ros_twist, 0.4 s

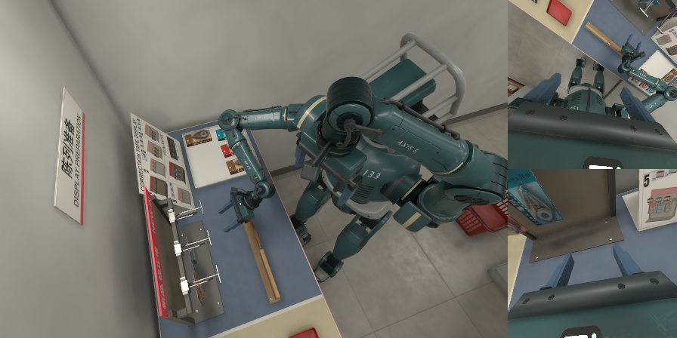R 474 -226 130, 77 -24 -59, -35 -93 -8, 72. L 351 28 623, 0 0 -100, 0 -100 0, 110. Base. Camera 639 166 1106, -34 -43 -84, -77 64 -1

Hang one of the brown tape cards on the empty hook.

right_twist: {linear: {x: -0.158, y: -0.183, z: -0.043}, angular: {x: 0.16, y: 0.63, z: 0.05}}
right_gripper: {position: 0.072}
left_twist: {linear: {x: 0.000, y: 0.000, z: 0.000}, angular: {x: 0.00, y: 0.00, z: 0.00}}
left_gripper: {position: 0.110}
cmd_vel: {linear: {x: 0.000, y: 0.000}, angular: {z: 0.000}}
